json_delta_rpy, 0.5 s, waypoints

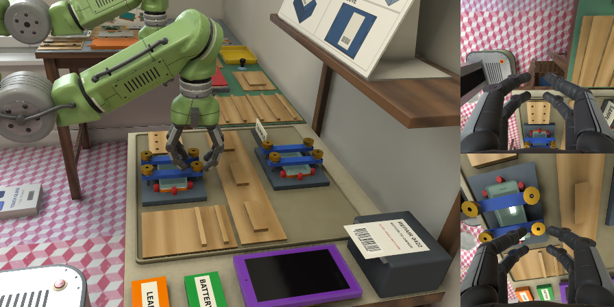R 554 -153 82, 0 0 -100, 99 -17 0, 32, tips 18 -24 146, 18 24 146, -18 23 146, -18 -23 146. L 500 217 121, 0 0 -100, 100 -4 0, 21, tips 19 19 147, 18 -18 146, -18 -18 146, -18 18 146. Base. Camera 461 -825 512, 21 83 -52, 98 -21 5

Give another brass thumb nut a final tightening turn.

{"right": {"position": {"x": 2.0, "y": 26.0, "z": 6.2}, "rotation": {"roll": -0.2, "pitch": -0.2, "yaw": 53.0}, "thumb": {"thumb_x": 0.0, "thumb_y": -0.6, "thumb_z": -0.1}, "index": {"index_x": 0.0, "index_y": -0.1, "index_z": 0.1}, "middle": {"middle_x": 0.0, "middle_y": -0.4, "middle_z": 0.0}, "ring": {"ring_x": 0.0, "ring_y": 0.4, "ring_z": 0.0}}, "left": {"position": {"x": 0.0, "y": 0.1, "z": 0.0}, "thumb": {"thumb_x": 0.0, "thumb_y": 0.1, "thumb_z": 0.0}, "index": {"index_x": 0.0, "index_y": -0.3, "index_z": 0.1}, "middle": {"middle_x": 0.0, "middle_y": 0.4, "middle_z": 0.1}, "ring": {"ring_x": 0.0, "ring_y": 0.2, "ring_z": 0.0}}, "base": {"forward": 0.1, "left": 0.1, "turn_left": 0.0}}
